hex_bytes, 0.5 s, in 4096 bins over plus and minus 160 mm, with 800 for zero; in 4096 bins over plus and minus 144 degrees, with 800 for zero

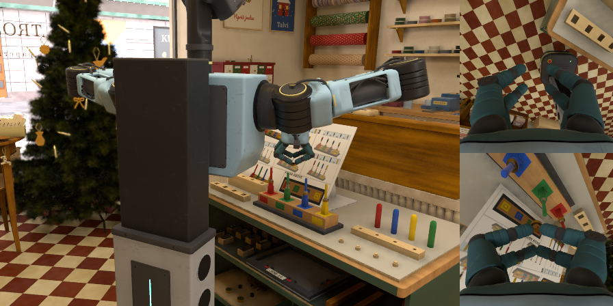R 203 313 1220, 3 95 31, -100 1 7, 7, tips 19 -11 109, 19 12 109, -19 6 108, -19 -6 108. L -182 286 1396, 0 100 0, 90 -1 -44, 30, tips 18 23 131, 19 -23 131, -19 -23 131, -19 23 131. Base. Camera 481, 0 23 97, 100 -1 0

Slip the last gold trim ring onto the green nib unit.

8098348718018037F5F808007FC8118008117FC8008138128007F18127FE8017FF800800800BB2800800800800800800800800800800800800800800800
